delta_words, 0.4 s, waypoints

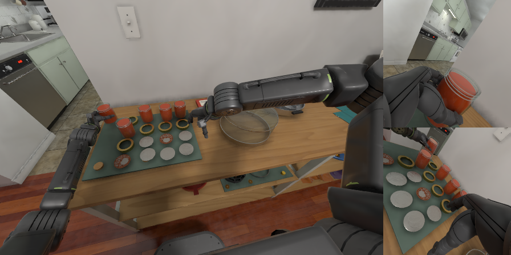R 25 358 351, 0 100 0, -59 0 80, 81, tips 12 -10 103, 20 89 104, 5 89 105, -8 34 55, -18 33 50. L -446 427 526, 38 29 88, 92 0 -39, 63, tips 11 -2 105, 17 -76 105, 3 -77 105, -11 -78 102, -24 -73 92. Base. Head -11 45. Camera 1281, 0 71 70, 100 0 0

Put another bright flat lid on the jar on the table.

R near 1t500501501i500500500l501500499 L right 60 up 80 near 40 cw 10 close 14t503463494i499520499m500510499r500504500l500500500 B500501500
